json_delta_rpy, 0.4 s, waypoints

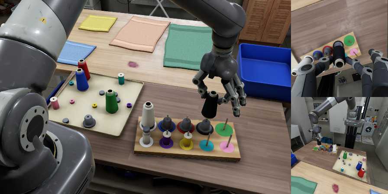R 598 -270 1014, -1 -4 -100, -18 -98 4, 33, tips 0 -30 175, 30 96 176, 0 27 178, -30 95 176. Base. Camera -98 -311 1620, 68 28 -68, 39 -92 0

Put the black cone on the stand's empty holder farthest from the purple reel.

{"arm": {"position": {"x": 1.1, "y": 1.3, "z": -13.9}, "grip": 0.12, "thumb": {"thumb_x": 0.0, "thumb_y": 13.2, "thumb_z": -3.8}, "index": {"index_x": 0.0, "index_y": -0.4, "index_z": 0.2}, "middle": {"middle_x": 0.0, "middle_y": -19.3, "middle_z": -6.9}, "ring": {"ring_x": 0.0, "ring_y": -0.4, "ring_z": 0.2}}, "base": {"forward": 0.2, "left": 0.0, "turn_left": 0.0}}
